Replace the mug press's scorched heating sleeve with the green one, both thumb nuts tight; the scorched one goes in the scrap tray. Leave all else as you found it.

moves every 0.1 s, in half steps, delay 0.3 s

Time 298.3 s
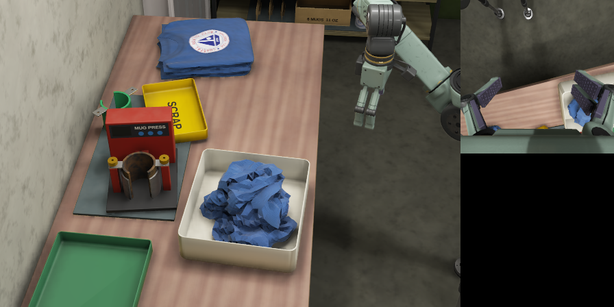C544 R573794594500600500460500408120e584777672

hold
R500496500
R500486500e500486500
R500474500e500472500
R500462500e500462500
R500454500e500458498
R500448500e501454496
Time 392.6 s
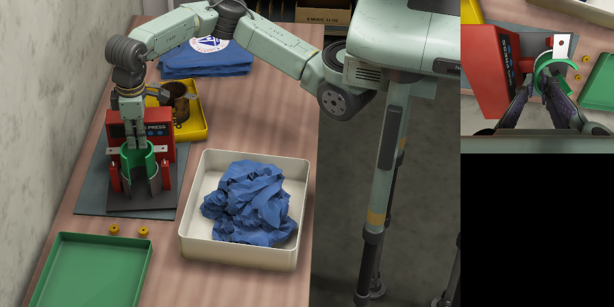C544 R436807585500600499504499400012e487768656

R500504500
R500504500
hold
R500502500
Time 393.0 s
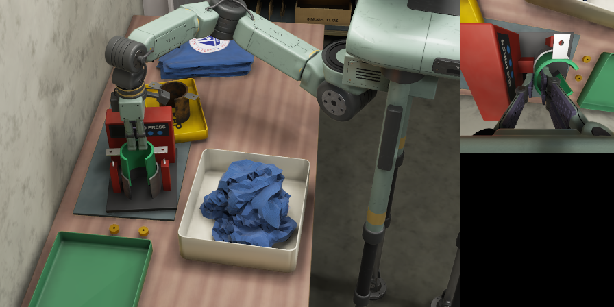C544 R436807585500600499504499400012e487769656

R500502500
R500504500
R500504500
R500504500
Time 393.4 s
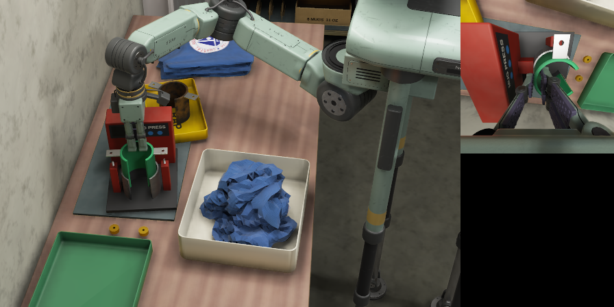C544 R436808585500600499504499400012e487769656

R500502500
R500502500
R500504500
R500504500
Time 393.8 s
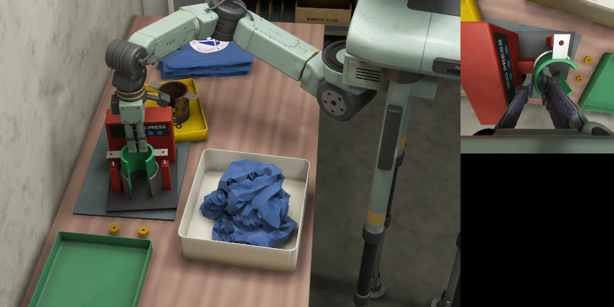C544 R436809585500600499504499400012e487770656

R500504500
hold
R500502500
R500504500
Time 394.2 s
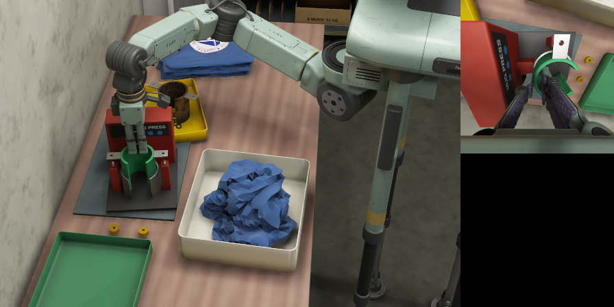C544 R436810585500600499504499400012e487770657

R500504500
R500502500
R500502500
R500504500
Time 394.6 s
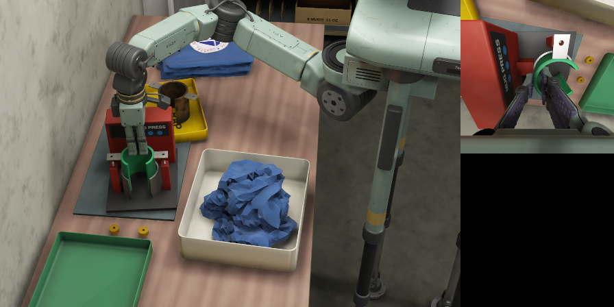C544 R436811585500600499504499400012e487771657

R500504500
R502504500
hold
R500502500
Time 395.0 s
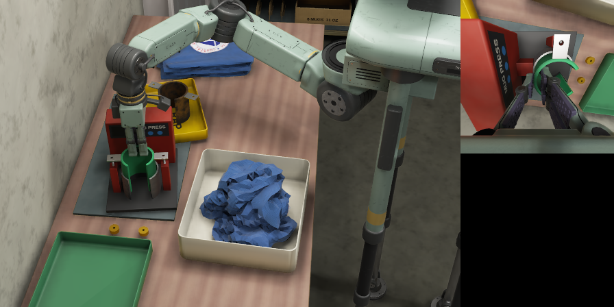C544 R436812585500600499504499400012e487771657

R500502500
R500504500
R500504500
R500504500
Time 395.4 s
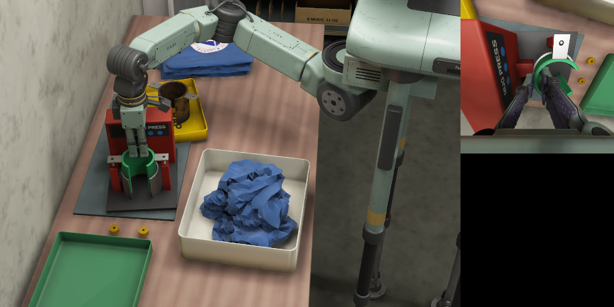C544 R436813585500600499504499400012e487771657

R500504500
R500504500500500500500
R500504500500500500500
R500504500500500500500
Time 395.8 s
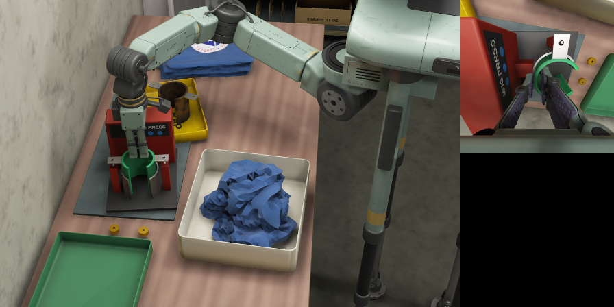C544 R436814585500600498504498400012e487772657

R500504500498500498500
hold
R500502500500500498500
hold
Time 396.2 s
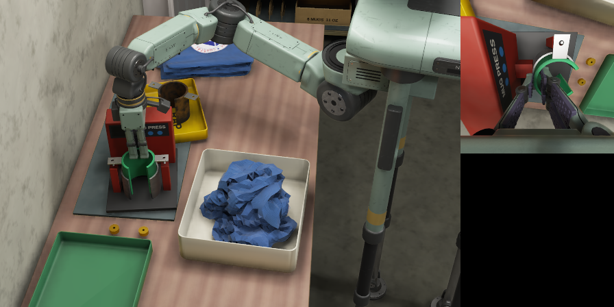C544 R436814584502600497504497400012e487773657

R502500500498500498500
R500498500500500500500
hold
hold
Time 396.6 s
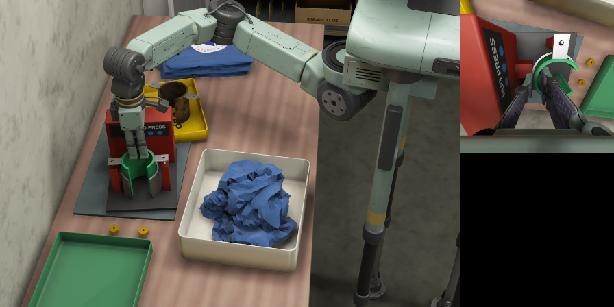C544 R436814585503600497504497400012e487773657

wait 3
R500502500
R500504500e504490502
R500506500e506482502
R500500500e498506500
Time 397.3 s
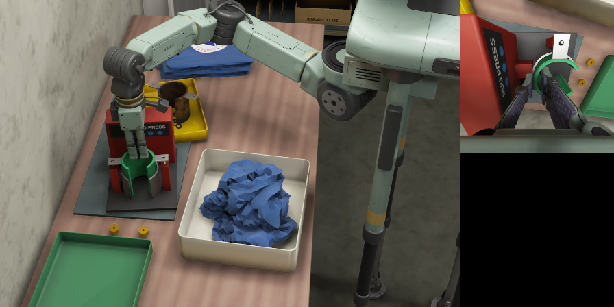C544 R436814585503600497504497400012e487773657

hold
hold
hold
hold
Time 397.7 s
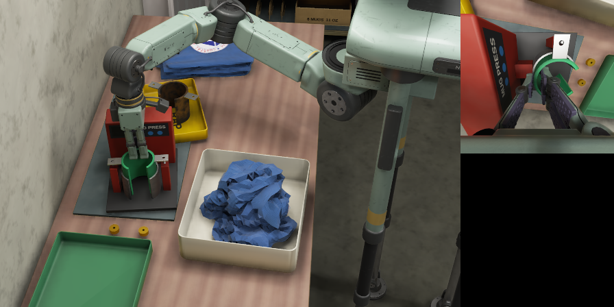C544 R436814585503600497504497400012e487772657

hold
R500500500500500502500
R500500500500500506500
R500500500503498510500
R500504500
R498506500502498504500
R498506500
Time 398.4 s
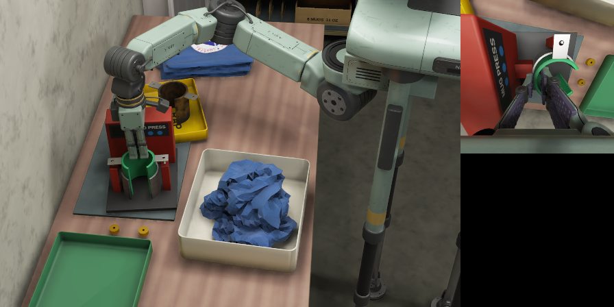C544 R436814584501600497505497400012e487772657

R498504500502498504500
hold
R498502500500498502500
hold
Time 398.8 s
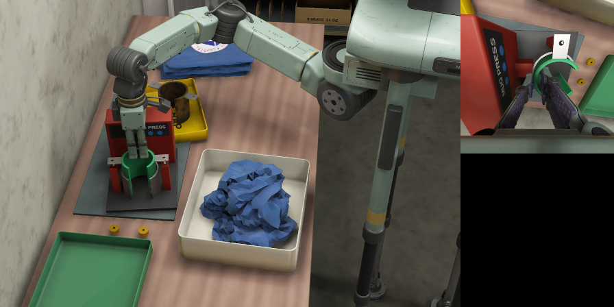C544 R436814584500600498506498400012e487772657

R500504500500500504500
R502504500500502504500
R500504500500504502500
R500502500
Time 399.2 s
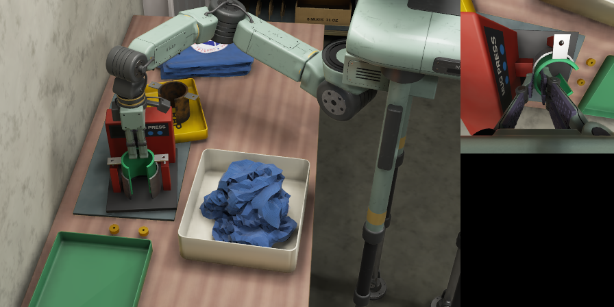C544 R435814584499600498507498400012e487772657

R500502500502504502500
hold
R500504500500502502500
R500504500500502502500
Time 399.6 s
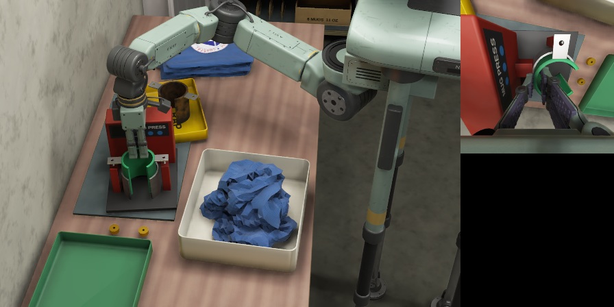C544 R436814584499600498505498400012e487772657

hold
R500502500500502502500
R500502500500502502500
hold
